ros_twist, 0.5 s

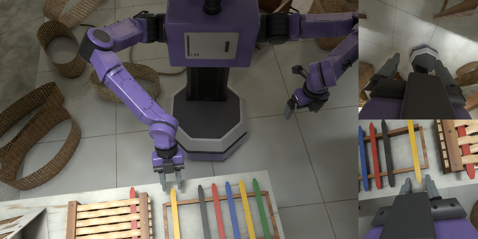R 651 -119 857, 57 9 -82, 16 -99 0, 38. L 388 311 899, 0 0 -100, 30 -95 0, 94. Base. Camera 938 -30 1835, -47 -7 -88, -6 100 -5

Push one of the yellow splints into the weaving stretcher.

right_twist: {linear: {x: 0.024, y: 0.003, z: -0.051}, angular: {x: 0.00, y: 0.00, z: 0.00}}
right_gripper: {position: 0.038}
left_twist: {linear: {x: 0.000, y: 0.000, z: 0.000}, angular: {x: 0.00, y: 0.00, z: 0.00}}
left_gripper: {position: 0.094}
cmd_vel: {linear: {x: 0.000, y: 0.000}, angular: {z: 0.000}}
